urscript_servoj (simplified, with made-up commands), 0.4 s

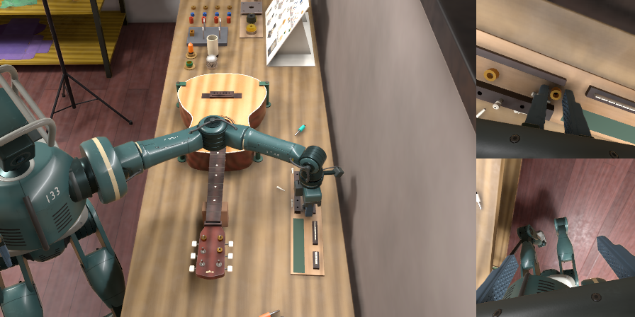R joints 155 34 -111 99 -36 102 -120, 324 -140 1132, 0 0 -100, 0 -100 0, 110. L joints -17 91 17 56 -90 91 31, 306 724 822, -1 0 -100, 91 -42 -1, 21. Torso joints 248. Base. Camera 1218 15 2132, -64 34 -69, 48 88 -2
right: servoj([2.7035, 0.5929, -1.9341, 1.7241, -0.6291, 1.7743, -2.0866])
right: rq_move(0)
left: servoj([-0.2974, 1.5866, 0.2920, 0.9706, -1.5651, 1.5824, 0.5458])
left: rq_move(207)
set_torso([0.248])
set_base([0.000, 0.000, 0.0000])

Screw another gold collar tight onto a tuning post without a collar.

right: servoj([2.7033, 0.5922, -1.9340, 1.7233, -0.6289, 1.7746, -2.0866])
left: servoj([-0.2985, 1.5860, 0.2907, 0.9711, -1.5643, 1.5800, 0.5461])
left: rq_move(233)
set_base([0.000, 0.000, -0.0001])
